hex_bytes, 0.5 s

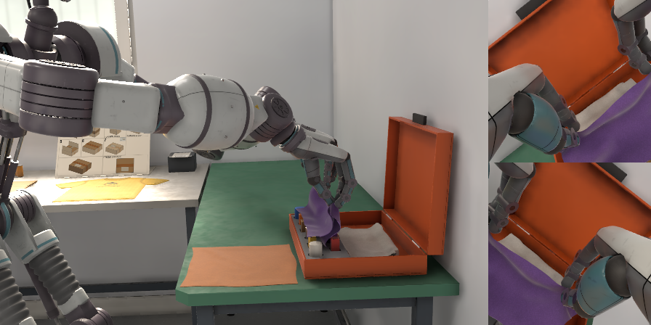R 193 307 1174, 18 98 3, 97 -18 19, 0, tips 23 52 152, 30 72 153, 5 64 154. L 197 304 1342, 18 98 -3, -97 18 16, 0, tips 21 -46 155, 30 -63 155, 6 -60 154. Camera 461, -1 18 98, 100 4 0

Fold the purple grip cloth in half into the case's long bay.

7C49109657C77F87F9FFF8008008008008008008008008007C26F79688328037FCFFF800800800800800800800800800
